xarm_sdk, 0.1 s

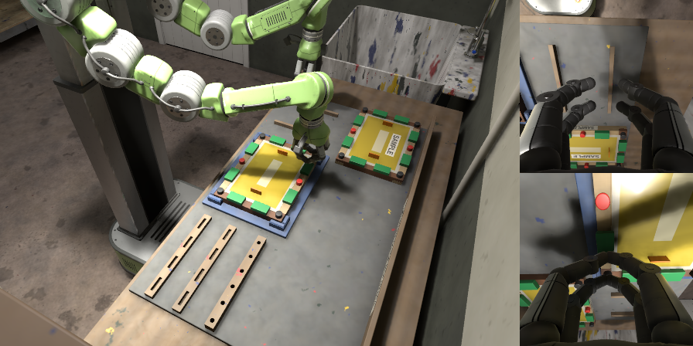R 586 27 87, 1 21 -98, -100 1 -1, 0, tips 19 -3 142, 18 5 144, -18 5 144, -18 -4 144. L 459 314 131, 0 0 -100, 0 100 0, 30, tips 18 23 146, 18 -23 146, -18 -23 147, -18 23 147. Base. Camera 801 -720 813, -31 62 -72, 89 45 0
right.set_servo_cartesian([586.4, 27.4, 86.8, -179.7, 12.1, -90.4])
right.set_gripper_position(0)
right.move_thumb(18.6, -3.1, 142.2)
right.move_index(18.4, 5.0, 144.4)
right.move_middle(-18.4, 4.6, 144.3)
right.move_ring(-18.4, -3.9, 144.3)
left.set_servo_cartesian([458.8, 314.3, 130.8, 179.8, 0.1, 179.8])
left.set_gripper_position(200)
left.move_thumb(18.2, 23.2, 146.4)
left.move_index(18.4, -22.5, 146.5)
left.move_middle(-18.4, -22.6, 146.5)
left.move_ring(-18.4, 22.7, 146.6)
base.move(0.0, 0.0, 0.0)

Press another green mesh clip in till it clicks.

right.set_servo_cartesian([588.1, 16.3, 85.8, -179.8, 12.1, -90.4])
right.move_thumb(18.6, 30.9, 115.2)
right.move_index(18.4, -46.0, 93.5)
right.move_middle(-18.4, -45.4, 93.3)
right.move_ring(-18.4, 46.1, 93.3)
left.set_servo_cartesian([459.6, 314.3, 130.1, 179.8, 0.0, 179.8])
left.set_gripper_position(203)
left.move_thumb(18.2, 23.9, 146.7)
left.move_index(18.4, -23.1, 146.1)
left.move_middle(-18.4, -22.2, 146.6)
left.move_ring(-18.4, 22.3, 146.6)
base.move(0.2, 0.0, 0.0)
